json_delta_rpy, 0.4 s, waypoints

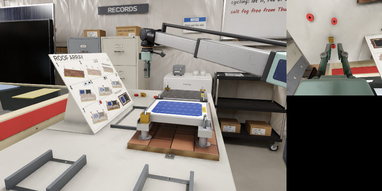R 532 844 1016, 0 1 -100, -100 -8 0, 20. Base. Camera -542 378 1157, 89 41 -22, 42 -91 0

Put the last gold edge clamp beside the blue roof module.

{"arm": {"position": {"x": -2.2, "y": 12.2, "z": -33.3}, "rotation": {"roll": 8.6, "pitch": 0.7, "yaw": -35.9}, "grip": 0.38}}
